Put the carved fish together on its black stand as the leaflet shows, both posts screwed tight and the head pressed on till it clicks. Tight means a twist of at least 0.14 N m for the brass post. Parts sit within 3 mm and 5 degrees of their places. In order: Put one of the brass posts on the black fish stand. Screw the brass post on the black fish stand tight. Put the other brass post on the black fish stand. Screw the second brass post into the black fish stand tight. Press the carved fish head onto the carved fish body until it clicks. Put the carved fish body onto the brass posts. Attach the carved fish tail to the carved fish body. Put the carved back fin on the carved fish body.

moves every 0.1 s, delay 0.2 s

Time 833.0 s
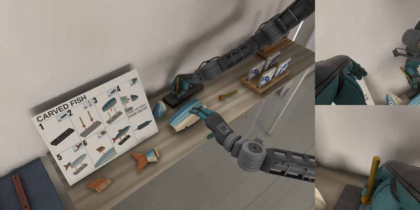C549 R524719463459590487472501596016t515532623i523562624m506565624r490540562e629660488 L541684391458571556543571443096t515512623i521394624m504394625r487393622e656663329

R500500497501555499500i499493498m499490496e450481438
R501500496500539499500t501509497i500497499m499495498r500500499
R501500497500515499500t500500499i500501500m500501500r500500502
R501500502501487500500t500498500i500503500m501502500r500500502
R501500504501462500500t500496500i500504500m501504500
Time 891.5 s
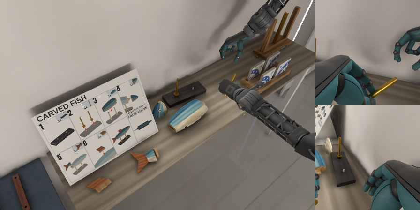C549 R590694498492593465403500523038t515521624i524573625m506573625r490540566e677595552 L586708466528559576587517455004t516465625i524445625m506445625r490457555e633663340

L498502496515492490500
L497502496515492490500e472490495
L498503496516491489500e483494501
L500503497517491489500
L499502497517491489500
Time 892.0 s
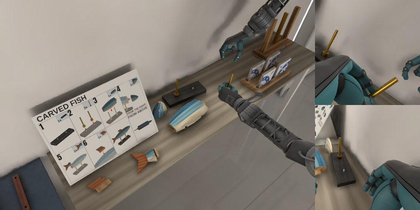C549 R590694498492593465403500523038t515521624i524573625m506573625r490540566e677595552 L584708464521526594597508476004t515465625i524445625m506445625r490457555e620659336

L499502497516492490500t501483494
L500501499510495493500
L501500500504498497500
hold
hold
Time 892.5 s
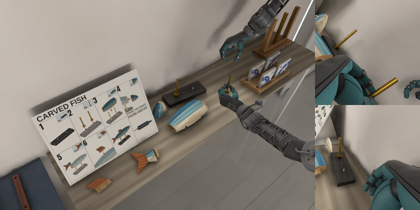C549 R590694498492593465403500523038t515521624i524573625m506573625r490540566e677595552 L584708463514505599599499486005t515465625i524445625m506445625r490457555e620659340

L500507501
L500514501
L500514501
L500512500m500510494
L499509500
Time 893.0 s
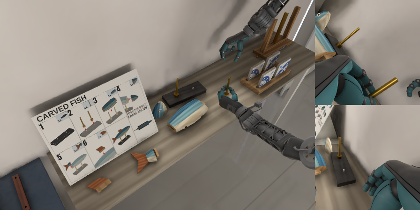C549 R590694498492593465403500523038t515521624i524573625m506573625r490540566e677595552 L584713463514505599599499486005t515465625i524445625m506445625r490457555e619659343

L500508500
hold
hold
hold
hold
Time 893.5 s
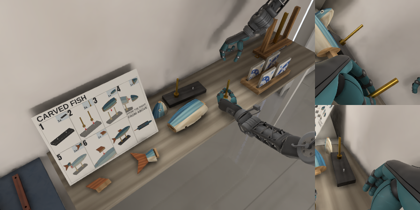C549 R590694498492593465403500523038t515521624i524573625m506573625r490540566e677595552 L584715463514505599599499486004t515465625i524445625m507446625r490457555e619659346

L500502500
L500503500
hold
hold
hold
L500502499
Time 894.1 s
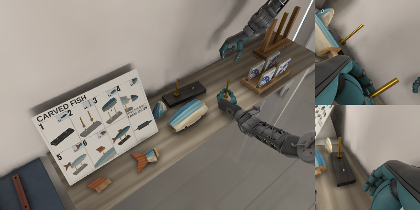C549 R590694498492593465403500523038t515521624i524573625m506573625r490540566e677595552 L584716463514505599599499486004t516465625i524445625m507446625r490457555e619659346

L500503499
L500503500
hold
Lt499483494
hold
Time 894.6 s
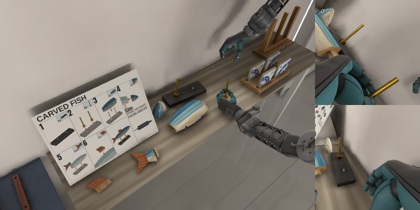C549 R590694498492593465403500523038t515521624i524573625m506573625r490540566e677595552 L584716463514504599599499486004t517465625i524445625m507446624r490457555e619659347

Lt499487496i498506498m499507497
Lt500496499i499502499m500502499
Lt500501500i500499500m500499500
Lt500503500i501497500m500497500
Lt499503500i500497500m500497500
hold
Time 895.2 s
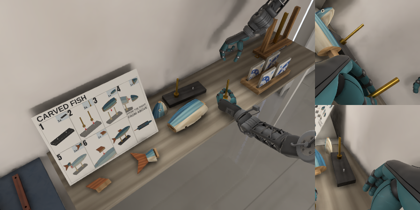C549 R590694498492593465403500523038t515521624i524573625m506573625r490540566e677595552 L584717463514505599599499486009t517467625i524443625m507444625r490457555e619660347

L500500500t499500500i500498500m500497500r500501503
Lt499499499m499498500r500502506
Lt499503499i500494500m499493500r500503507
Lt499509499i500488500m499488500r500502506
Lt499509500r500501504
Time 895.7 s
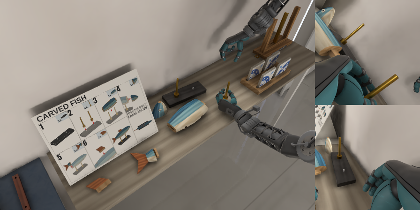C549 R590694498492593465403500523038t515521624i524573625m506573625r490540566e677595552 L584717463514505599599499486015t516469624i524439625m507439625r490459561e619660347

Lr500500503
hold
hold
hold
hold
R498507487500499500500 L499499492
